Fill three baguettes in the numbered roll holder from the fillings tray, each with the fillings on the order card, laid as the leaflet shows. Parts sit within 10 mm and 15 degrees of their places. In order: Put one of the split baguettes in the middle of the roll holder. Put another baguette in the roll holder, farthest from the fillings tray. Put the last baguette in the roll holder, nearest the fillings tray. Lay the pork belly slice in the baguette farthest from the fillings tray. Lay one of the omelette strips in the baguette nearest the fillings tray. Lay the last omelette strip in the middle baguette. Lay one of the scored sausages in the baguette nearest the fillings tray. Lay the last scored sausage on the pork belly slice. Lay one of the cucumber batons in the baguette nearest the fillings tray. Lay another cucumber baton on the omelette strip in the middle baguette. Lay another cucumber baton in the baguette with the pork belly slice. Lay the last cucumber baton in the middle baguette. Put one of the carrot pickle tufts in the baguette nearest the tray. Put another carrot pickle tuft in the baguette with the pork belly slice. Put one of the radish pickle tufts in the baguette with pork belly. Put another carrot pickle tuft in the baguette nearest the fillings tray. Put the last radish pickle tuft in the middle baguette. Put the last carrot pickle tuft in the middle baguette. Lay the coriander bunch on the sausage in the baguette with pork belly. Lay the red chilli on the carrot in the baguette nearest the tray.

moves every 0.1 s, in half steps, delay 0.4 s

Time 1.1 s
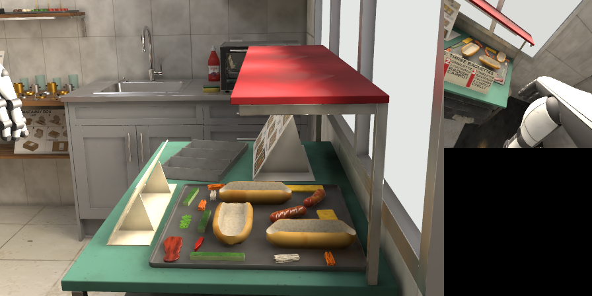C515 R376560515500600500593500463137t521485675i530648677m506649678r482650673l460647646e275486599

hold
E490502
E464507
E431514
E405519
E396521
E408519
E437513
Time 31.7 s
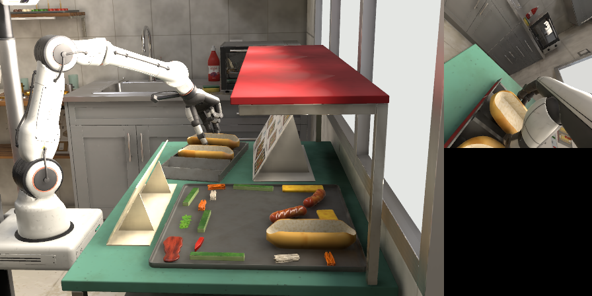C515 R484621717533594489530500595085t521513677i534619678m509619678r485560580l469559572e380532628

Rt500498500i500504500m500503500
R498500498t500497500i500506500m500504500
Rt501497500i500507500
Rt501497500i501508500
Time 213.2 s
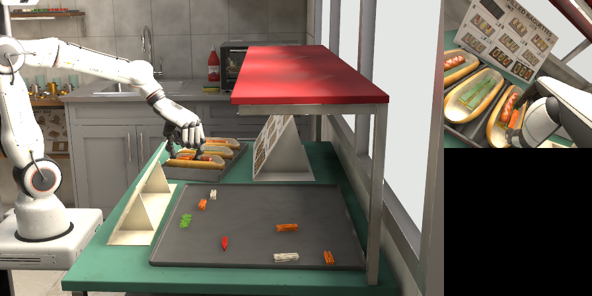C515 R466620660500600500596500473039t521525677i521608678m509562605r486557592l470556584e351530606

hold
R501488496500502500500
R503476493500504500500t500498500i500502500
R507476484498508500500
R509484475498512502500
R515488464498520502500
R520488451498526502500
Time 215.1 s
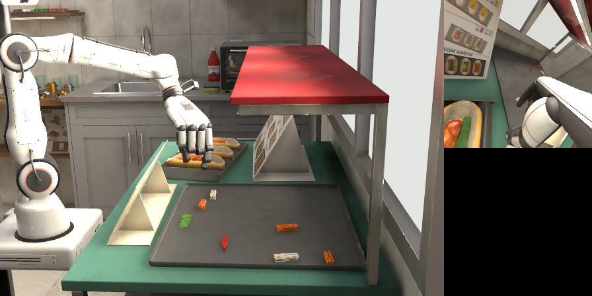C515 R476615626495600499562502422041t521523677i521610678m509562605r486557594l470556585e360529613

R509512428496534501500
R509510428496536501500
R509510428498536502500
R509510430498534502500
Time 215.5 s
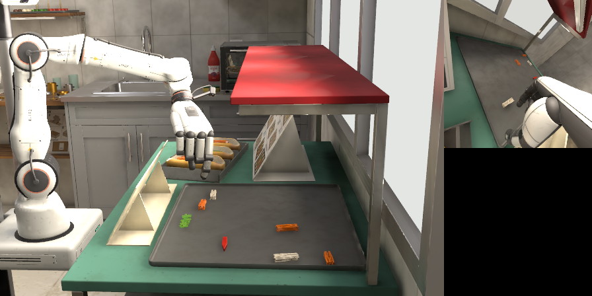C515 R479617608493600499536502407041t521524677i521610678m509562605r486557594l470556585e370530615

R507508439497528503500
R503506450496524501500t500498500i500502500
R502504465498518500500
R501502477498510500500
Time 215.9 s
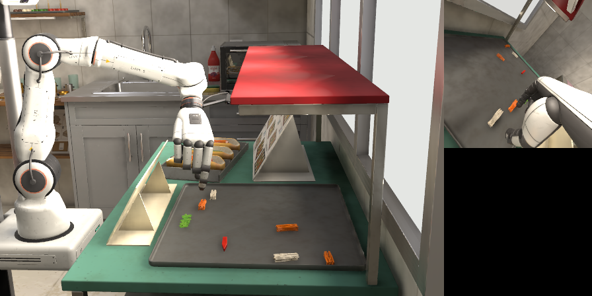C515 R481619593492600501510502400038t521525677i521608678m509562605r486557594l470556585e379531615

R500500490498504500500
hold
hold
hold
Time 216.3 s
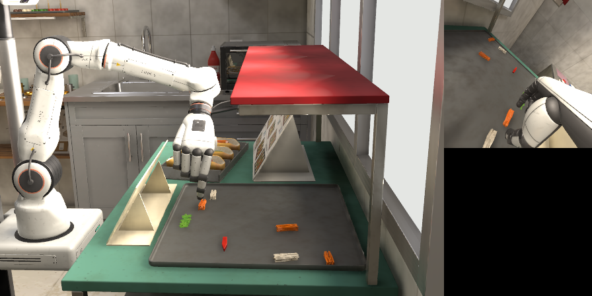C515 R482621583491600502493501400041t521524677i521609678m509562605r486557594l470556585e385532614

hold
hold
hold
R496506499499500494500
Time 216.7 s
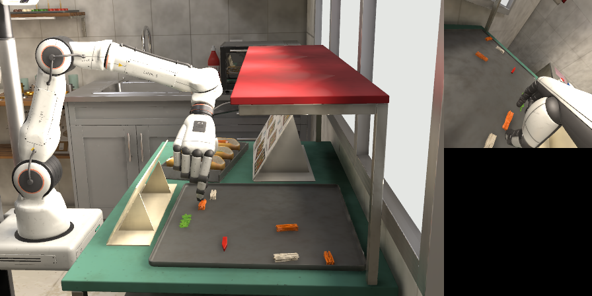C515 R482621582491600501492500400041t521524677i521610678m509562605r486557594l470556585e385533614

R494514499500500490500
R492522502499500488500
R494530501499500488500
R496530501
R498524498
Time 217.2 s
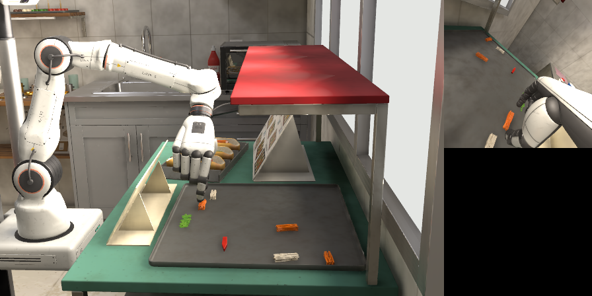C515 R482623582494600501492500400041t521524677i521610678m509562605r486557594l470556585e383532614

R498514500
hold
hold
hold
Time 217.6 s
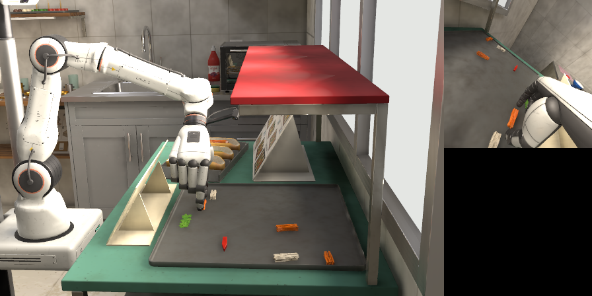C515 R482629583500600500492500400041t521524677i521610678m509562605r486557594l470556585e382532614

Rt500507500i500494500
Rt500512500i500488500
Rt500513500i500487500
Rt500506500
Rt501502499i501495499m500500499r500500499l500500499
Rt501505498i501492498m500500495r500500496l501500496
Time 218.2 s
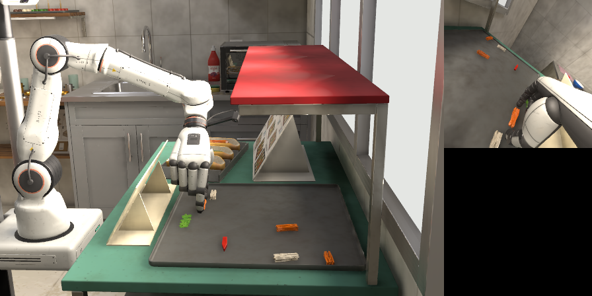C515 R482629583500600500492500400037t521527677i521608678m509562605r486557594l470556585e382532614

hold
Rt500509499i501491499m500500495r500500496l501501496
Rm500500495r500500496l501501496
Rr500501496
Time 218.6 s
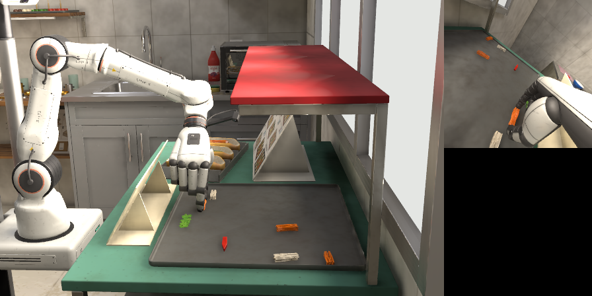C515 R482629583500600500492500400028t521532677i521602679m509562605r486557593l469556584e382532614

Rm500500496r500501496l501501497
R498494500i501491498m500500496r500501496l500501497
R499482504
R497472515500496500500m500500496r500501496l500501497
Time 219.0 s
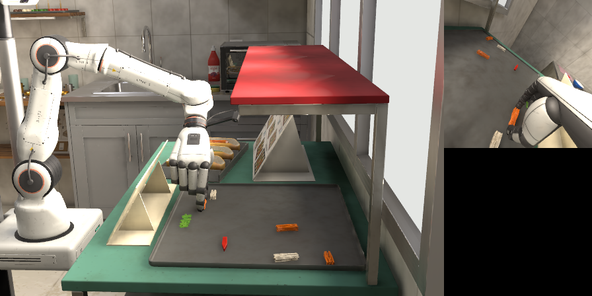C515 R482629583500600500492500400027t521533677i521601679m509562597r486557587l470557579e382532614

R494472530500490500500
R495476550500484500500i501492499m500501497r500502498l500501497
R496476573502476500500
R495476589502472500500m500502499r499502499
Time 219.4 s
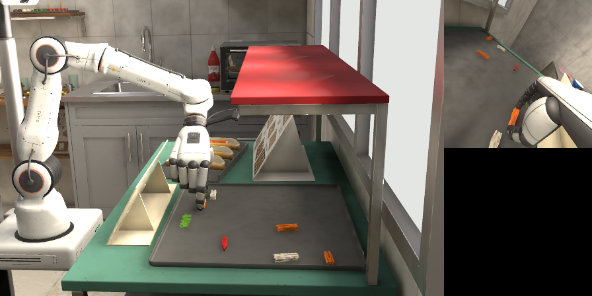C515 R482628583500600500492500400027t521533677i522600678m509562593r486558583l470558576e381532614

R495474597500470500500
R496476603500470500500
R496476603502468502500
R496478603504468501500
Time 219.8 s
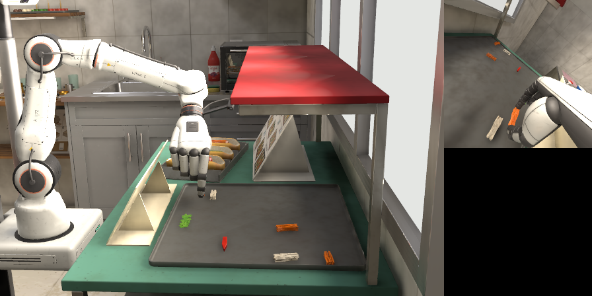C515 R481622594500600500504500400028t521533677i522601678m509563590r486559580l469559573e376530615

R496478603504468501500
R498480603504468499500
R499480605504468499500
R498482603502470500500
